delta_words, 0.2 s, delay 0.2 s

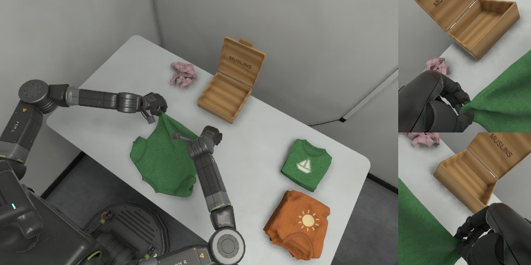R 23 959 382, 0 100 -1, 39 1 92, 0, tips 17 46 122, 26 55 126, 4 54 124, -12 50 122, -27 51 110. L -185 960 522, -1 100 0, -70 -1 -72, 0, tips 17 -43 122, 22 -59 125, 4 -58 124, -13 -54 122, -28 -57 109. Base. Camera 1072, -1 91 41, 100 1 0

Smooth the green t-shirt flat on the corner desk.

R right 29 down 46 away 43 tipaway 0t502524487i494483493m501493496l500500500 L right 29 down 46 away 43 tipaway 0t501477488i498514495m500506498r500499500l500500500 B500500500
